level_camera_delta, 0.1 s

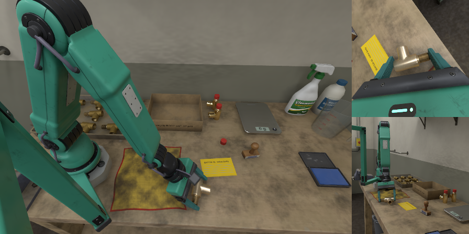R 78 560 218, 61 78 -14, -36 11 -93, 89. Camera 590, 0 70 72, 100 0 0

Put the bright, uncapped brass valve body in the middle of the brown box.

R500458516500496500490
